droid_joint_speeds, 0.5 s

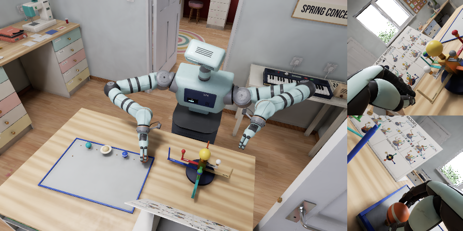R joints 72 75 -53 126 56 -69 84, 577 -174 45, 33 9 -94, 90 26 34, 36, tips 13 14 105, 20 62 106, 5 63 105. L joints 65 119 -31 140 89 -45 66, 469 255 172, 33 -11 -94, -90 28 -34, 0, tips 13 -35 104, 20 -42 105, 5 -41 105. Torso joints 135. Base. Camera 1153 86 888, -72 -17 -67, -28 96 7

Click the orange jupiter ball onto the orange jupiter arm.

[0.00, 0.00, 0.00, 0.00, 0.00, 0.00, 0.00, 0.77, 0.000, 0.013, -0.001, 0.000, -0.006, -0.001, 0.000, -0.007, -0.001, 0.00, 0.00, 0.00, 0.00, 0.00, 0.00, 0.00, 1.00, 0.000, 0.000, 0.000, 0.000, 0.000, 0.000, 0.000, 0.000, 0.000, 0.000, 0.000, 0.000, 0.000]
